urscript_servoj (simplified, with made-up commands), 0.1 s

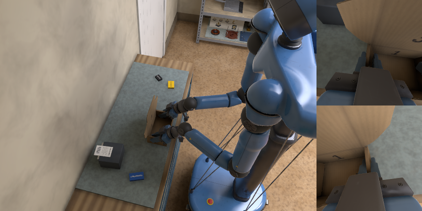R joints -23 -11 103 -21 -50 29, 505 -101 44, 72 1 -69, 2 -100 0, 13. L joints -28 -10 104 -28 -53 35, 504 84 60, 75 2 -66, 0 -100 -4, 23. Torso joints 703. Base. Camera 280 836 1336, 16 -60 -78, -97 -26 0
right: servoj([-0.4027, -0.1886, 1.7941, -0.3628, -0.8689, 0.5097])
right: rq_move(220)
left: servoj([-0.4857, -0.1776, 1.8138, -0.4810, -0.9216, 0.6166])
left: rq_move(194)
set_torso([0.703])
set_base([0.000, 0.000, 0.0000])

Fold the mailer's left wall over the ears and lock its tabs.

right: servoj([-0.3995, -0.1913, 1.7789, -0.3753, -0.8460, 0.5184])
right: rq_move(243)
left: servoj([-0.4871, -0.1685, 1.7923, -0.5072, -0.9301, 0.6392])
left: rq_move(230)
set_base([0.000, 0.000, -0.0001])
